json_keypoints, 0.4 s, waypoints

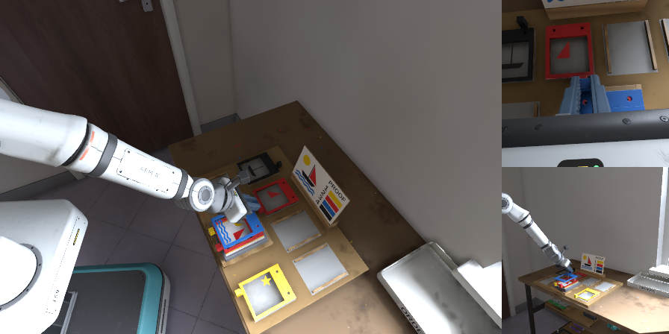R 681 158 868, 60 27 -75, 41 -91 0, 13. Base. Camera 657 -212 1548, 3 59 -81, 100 -5 0
{"arm": {"points": [608.7, 125.4, 958.0, 674.3, 172.5, 867.8, 687.6, 142.6, 867.8]}, "base": [0.0, 0.0, 0.000]}

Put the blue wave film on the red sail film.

{"arm": {"points": [607.8, 125.2, 947.4, 677.2, 165.8, 857.8, 685.1, 147.4, 857.9]}, "base": [-0.1, 0.0, 0.000]}
